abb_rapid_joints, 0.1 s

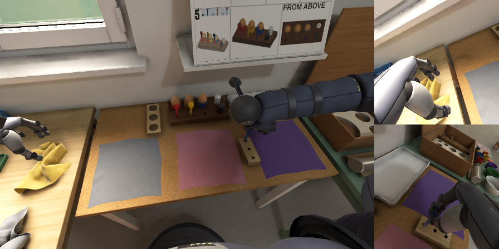R joints 95 54 -114 129 -125 107 -12, 441 -309 136, 26 -4 -96, 5 -100 5, 1, tips 15 36 125, 24 53 126, 7 53 126, -10 43 55, -22 42 51. L joints 79 95 -80 133 65 -58 59, 430 350 213, 3 -17 -98, -98 -17 0, 65, tips 15 -7 124, 24 -87 125, 6 -87 125, -10 -40 66, -21 -39 59. Torso joints 665. Base. Head -10 52. Camera 124 -13 609, 61 -11 -79, -17 -98 0
T_ROB_R: MoveAbsJ [94.6,53.5,-114.5,128.6,-124.9,107.5,-12.1], vmax, fine, tool0;
T_ROB_R: g_MoveTo 1.5;
T_ROB_R: Set_thumb [15.2,36.3,124.5];
T_ROB_R: Set_index [23.5,52.7,126.1];
T_ROB_R: Set_middle [6.9,53.0,125.5];
T_ROB_R: Set_ring [-9.8,43.4,55.4];
T_ROB_R: Set_little [-22.1,41.7,50.8];
T_ROB_L: MoveAbsJ [79.2,95.0,-80.3,133.0,65.3,-58.3,58.9], vmax, fine, tool0;
T_ROB_L: g_MoveTo 65.3;
T_ROB_L: Set_thumb [15.2,-6.6,124.4];
T_ROB_L: Set_index [23.5,-86.9,125.3];
T_ROB_L: Set_middle [5.9,-86.8,125.3];
T_ROB_L: Set_ring [-9.8,-40.0,65.8];
T_ROB_L: Set_little [-21.0,-38.7,59.3];
Set_torso [664.6];
Set_base [0.0,0.0,0.0];
Set_head [-10.0,52.0];

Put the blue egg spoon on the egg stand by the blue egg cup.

T_ROB_R: MoveAbsJ [95.4,52.5,-114.3,129.4,-125.9,106.7,-15.0], vmax, fine, tool0;
T_ROB_R: g_MoveTo 0.0;
T_ROB_R: Set_thumb [16.1,48.0,121.1];
T_ROB_R: Set_index [21.9,45.9,123.7];
T_ROB_R: Set_middle [5.6,47.2,122.6];
T_ROB_R: Set_ring [-9.9,43.7,55.3];
T_ROB_R: Set_little [-21.7,41.7,50.7];
T_ROB_L: g_MoveTo 65.6;
T_ROB_L: Set_thumb [15.3,-5.9,124.7];
T_ROB_L: Set_index [23.5,-86.6,125.2];
T_ROB_L: Set_middle [5.9,-86.9,125.4];
T_ROB_L: Set_ring [-9.9,-40.1,65.8];
T_ROB_L: Set_little [-20.7,-38.7,59.3];
